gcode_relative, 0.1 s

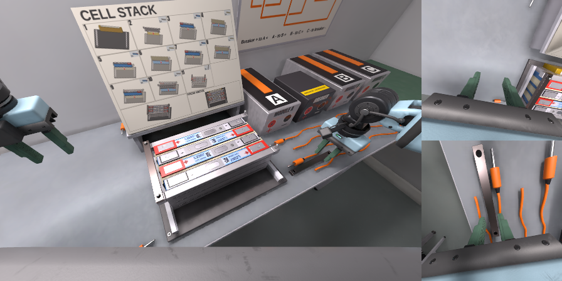R 486 -394 28, 1 0 -100, 88 47 0, 27. L 382 358 183, 0 0 -100, 42 -91 0, 50. Base. Head 0 50. Camera 184 0 461, 64 0 -77, 0 -100 0

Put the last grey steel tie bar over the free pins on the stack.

T1 G91 G1 X0.5 Y0.3 Z0.0 A0.0 B0.0 C-0.4 S27.0
